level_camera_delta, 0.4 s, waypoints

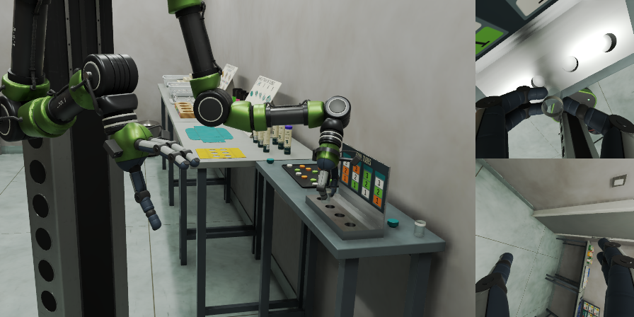R -106 254 731, 65 54 -54, 42 -84 -34, 126, tips 0 -75 146, 12 74 147, -12 74 147. L 251 426 1209, 1 100 0, -41 0 -91, 17, tips 0 17 129, 12 -18 131, -12 -17 130. Base. Camera 484, 1 26 97, 100 -3 0

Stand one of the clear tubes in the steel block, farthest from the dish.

R499500500500500500500i500500500m500500500 L523502417500524501485t500495498i500504498m500503498 B500500500
